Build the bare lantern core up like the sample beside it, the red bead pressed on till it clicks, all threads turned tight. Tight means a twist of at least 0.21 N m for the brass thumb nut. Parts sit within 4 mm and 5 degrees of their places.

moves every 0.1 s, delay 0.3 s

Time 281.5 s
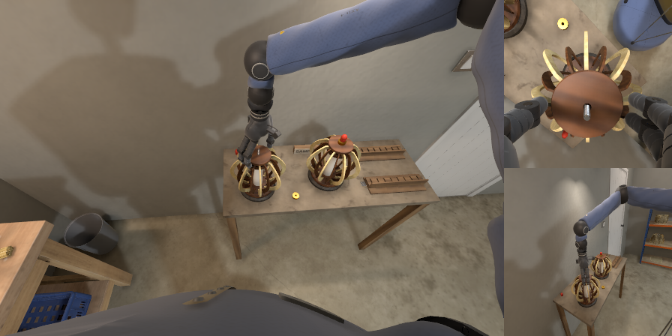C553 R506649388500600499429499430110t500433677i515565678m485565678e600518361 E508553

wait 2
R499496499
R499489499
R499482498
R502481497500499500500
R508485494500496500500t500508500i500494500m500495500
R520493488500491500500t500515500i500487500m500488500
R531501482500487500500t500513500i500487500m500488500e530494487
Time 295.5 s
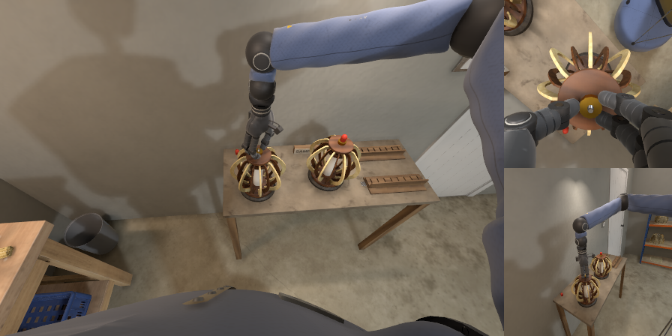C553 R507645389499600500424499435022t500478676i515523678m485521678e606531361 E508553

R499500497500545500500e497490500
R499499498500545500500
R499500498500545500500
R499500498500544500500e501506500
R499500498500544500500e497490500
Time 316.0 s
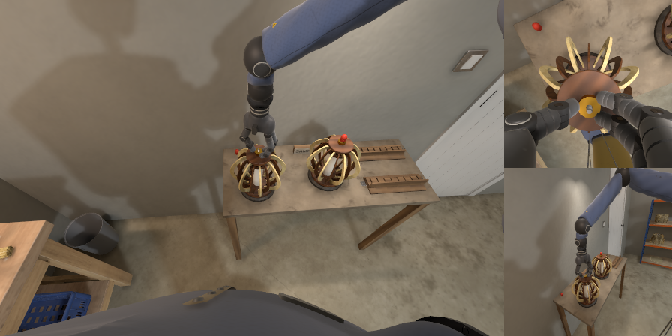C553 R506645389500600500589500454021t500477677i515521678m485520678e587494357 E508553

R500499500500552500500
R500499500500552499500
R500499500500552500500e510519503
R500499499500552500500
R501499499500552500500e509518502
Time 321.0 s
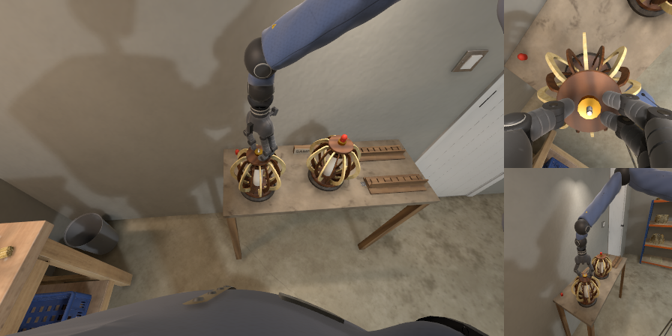C553 R506646389500600500572500430036t500470677i515529678m485529678e584491356 E508553

R499499498500449500500t500503500i500497500m500497500e482485495
R499499498500448500500t500506498i500496499m500496499
R499499498500447500500t500513495i500490497m500490497
R500499498500446500500t500520492i500484495m500485495e479486495
R500498498500446500500t500520492i500484495m500484495
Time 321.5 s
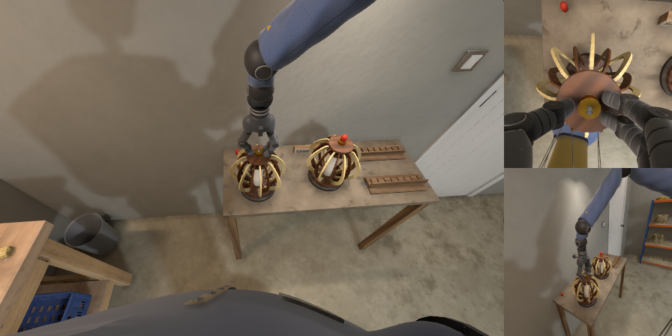C553 R506646389500600500599500516033t500472677i515528678m485527678e575481354 E508553

R500498499500456500500t500519493
R500498499500475500500t500519493m500486496e497499499
R500498500e508506503
R500498500500502500500i500487496e514511505
R499498500500505500500e513510505
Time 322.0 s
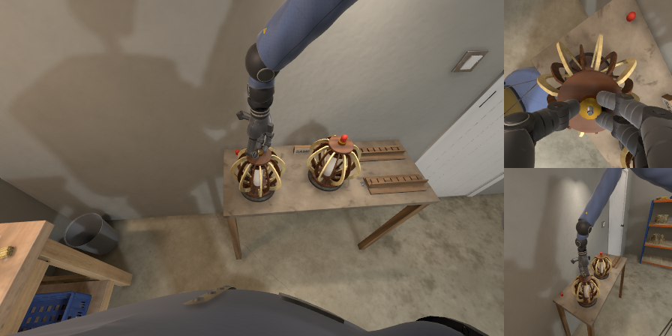C553 R507646388500600500550500586020t500478675i515521676m485522677e565474351 E508553

R499498500500504500500
hold
hold
R499499500501507500500
R499499500500520500500
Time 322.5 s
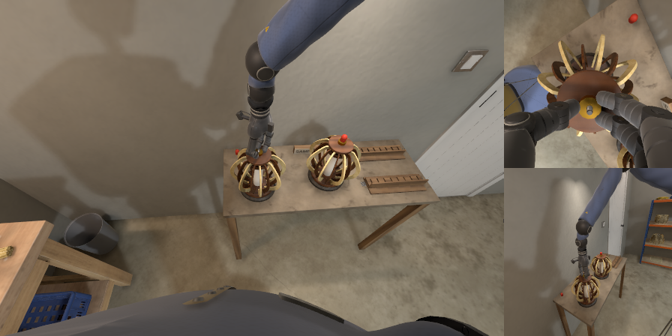C553 R506646388500600499551501586020t500478675i515520677m485521677e569476352 E508553

R499498500500530500500
R499499500500535500500
R499499500500535499500
R499499500500535499500
R498498499500535500500
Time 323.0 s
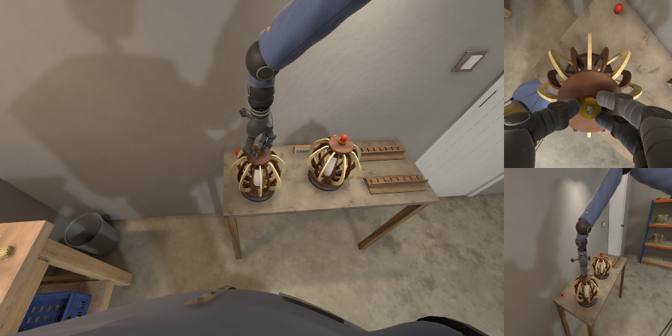C553 R506646388500600500574500567020t500478675i515520677m485521677e573479353 E508553

R499498499500535500500
R499499499500534500500
R499499499500534499500
R499499499500534499500
R499499499500534500500
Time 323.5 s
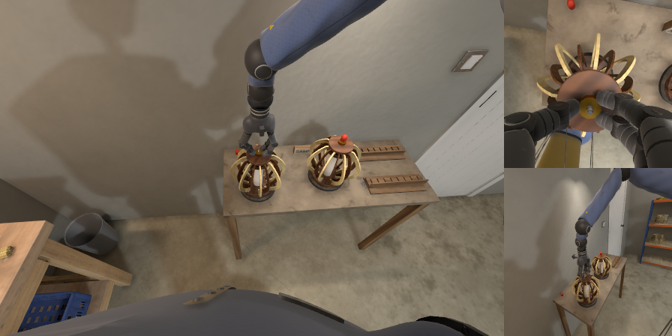C553 R506646388500600499599500510020t500478675i515520677m485521677e580485355 E508553

R499498499500534500500
R499498499500534500500
R499499499500535500500
R499498499500535500500
R499499499500534499500
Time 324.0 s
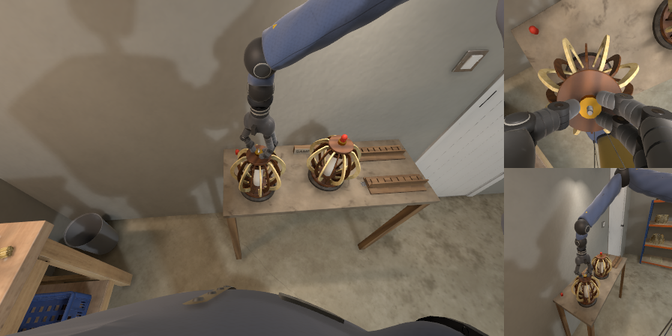C553 R506646389500600499587500451020t500478675i515520677m485521677e586493357 E508553

R499499499500534499500
R499498498500534500500
R499498498500534500500
R500499498500533500500
R499499498500531500500
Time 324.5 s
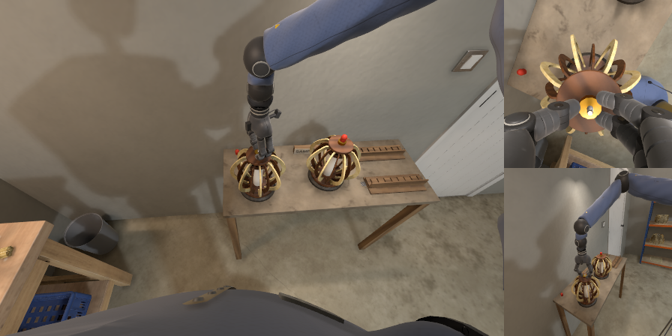C553 R506646389500600500541500409020t500478675i515520677m485521677e592500358 E508553

R499498498500530499500
R499498498500530499500
R499499498500530500500
R499498498500530500500
R499498498500530500500
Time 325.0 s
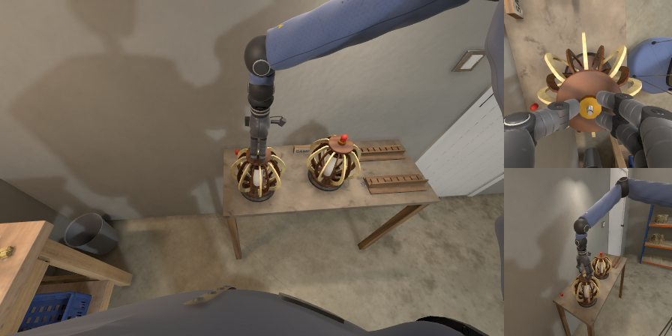C553 R507646389500600500485500401020t500478675i515520677m485521677e596507359 E508553

R499499499500530500500
R499499499500530500500
R498498498500530500500
R498498498500530499500
R498499499500531499500
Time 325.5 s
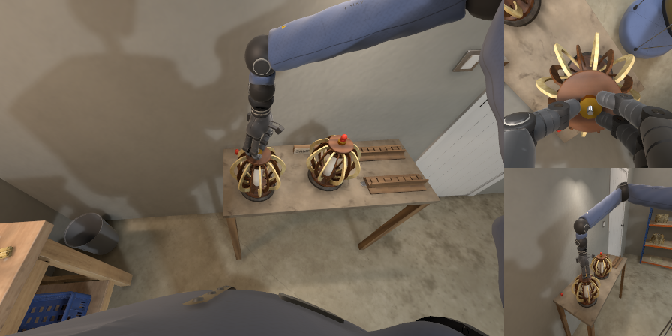C553 R507646389500600500435500424020t500478675i515520677m485521677e600514360 E508553

R498498499500531500500
R498498498500530500500
R498499499500530500500
R498498499500531500500
R498498500501526500500t500519492i500491496m500484494
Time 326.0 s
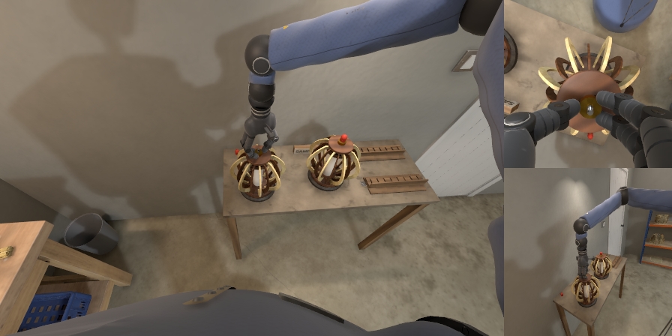C553 R507646389500600500405500469020t500478675i515520677m485521677e603520360 E508553

R498499501501518500500
R498498502500513500500
R499498501500511500500
R499499499500498500500
hold
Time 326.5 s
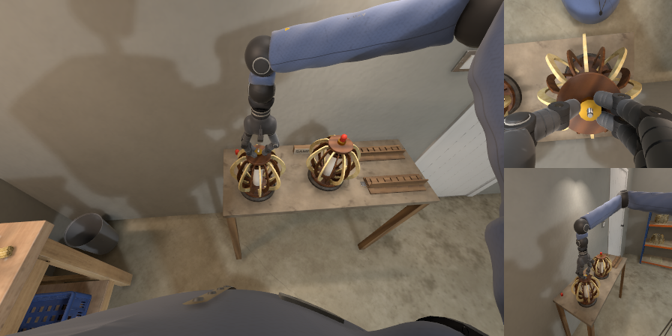C553 R507646388500600500401500511019t500479675i515517676m485523677e604525361 E508553

hold
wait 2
Rt500513495i500495498m500487496
Rt500504499i500498500m500496499e497494500
Rt500499500i500501500m500501500
Rt500498500i500502500m500502500e497494500
